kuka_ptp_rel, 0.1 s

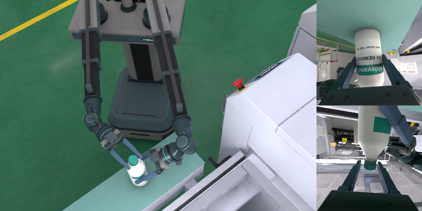R joints -17 162 164 -89 36 89, 892 228 1110, 61 80 0, -80 61 0, 47. L joints 18 199 191 61 -84 -87, 890 221 995, 36 -80 -48, 91 41 0, 69. Torso joints 621. Camera 1350 492 2229, -53 -16 -84, -15 98 -9

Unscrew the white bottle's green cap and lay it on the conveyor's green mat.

R: PTP_REL {A1 -1.31, A2 -3.7, A3 -3.7, A4 0.04, A5 -5.58, A6 -0.06}
L: GRIP(58.9)
